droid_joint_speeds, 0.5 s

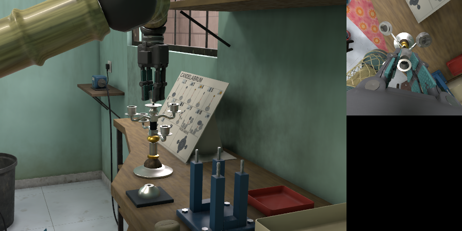R joints 115 20 77 90 -67 -87 -147, 754 58 1065, 0 -1 -100, 54 -84 1, 25. Torso joints 562. Camera 282 -1122 1259, 41 89 -20, 91 -41 1

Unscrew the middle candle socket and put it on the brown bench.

[0.05, 0.11, 0.02, 0.06, 0.02, -0.05, 0.06, 0.83, -0.001]
